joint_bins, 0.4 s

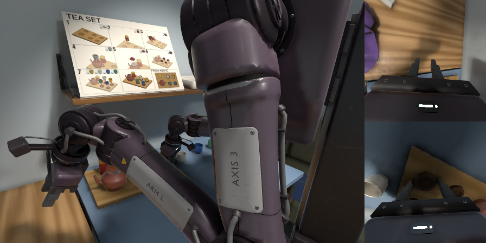R joints -3 5 -14 96 -23 -82 26, 448 -120 33, 17 3 -99, -21 98 0, 68. L joints -21 11 3 131 31 -82 -136, 414 346 190, 45 24 -86, 87 -34 36, 30. Torso joints 805. Base. Camera -45 486 502, 55 -78 -31, -81 -59 5

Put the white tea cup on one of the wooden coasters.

111 133 137 159 131 126 133 158 128 128 128 128 128 128 128 68 128 128 128 128
